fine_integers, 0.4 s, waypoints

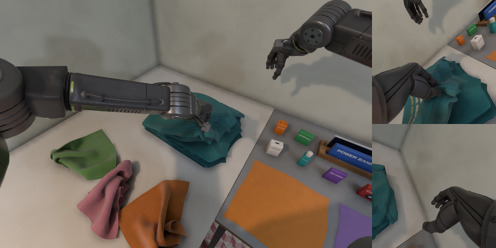R 581 -400 1062, 8 -2 -100, 97 -22 9, 44, tips 13 11 105, 18 67 105, 3 68 105, -11 68 102, -23 69 92. L 501 -152 942, 8 -10 -99, -67 73 -13, 2, tips 13 -31 105, 18 -44 106, 3 -47 104, -11 -41 103, -23 -41 92. Base. Head -12 46. Camera 133 -18 1344, 68 -14 -72, -20 -98 0
58142,-39971,106198,23953,19220,810,4395,1254,1097,10468,1772,6749,10535,313,6756,10501,-1074,6784,10175,-2338,6932,9192,50150,-15174,94154,-11191,28823,-1896,161,1268,-3146,10537,1809,-4433,10614,317,-4702,10439,-1099,-4138,10274,-2341,-4091,9181,0,0,0,-2010,7993

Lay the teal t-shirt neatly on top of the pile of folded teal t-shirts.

58146,-39963,106202,23952,19218,809,4434,1268,1104,10470,1775,6743,10538,309,6766,10499,-1071,6790,10171,-2332,6950,9189,47696,-15314,90848,-11164,28707,-2214,0,1648,-6588,8732,1605,-2505,9738,370,-4033,10111,-1056,-3959,10194,-2334,-4087,9181,-15,11,1,-2006,7995
